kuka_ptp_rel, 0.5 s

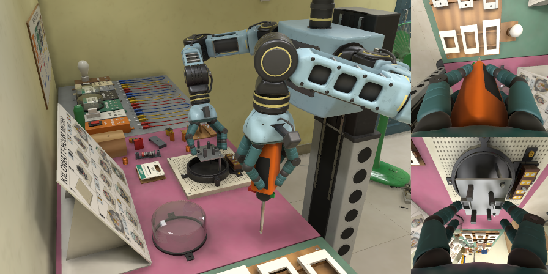R joints 78 39 -88 115 -95 64 74, 402 -5 109, 1 43 -90, -100 -1 -2, 67, tips 19 -37 133, 19 47 131, -19 48 131, -19 -48 131. L joints 99 77 -80 103 -84 107 22, 432 394 258, 0 0 -100, 100 -9 0, 19, tips 19 18 130, 19 -18 130, -19 -17 130, -19 17 130. Torso joints 680. Base. Camera 718 868 612, -30 -84 -45, -94 34 -1

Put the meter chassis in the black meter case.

R: PTP_REL {A1 -2.95, A2 -0.50, A3 -2.17, A4 -1.43, A5 -3.45, A6 -2.79, A7 -0.71}
R: GRIP(52.2)
L: GRIP(4.6)
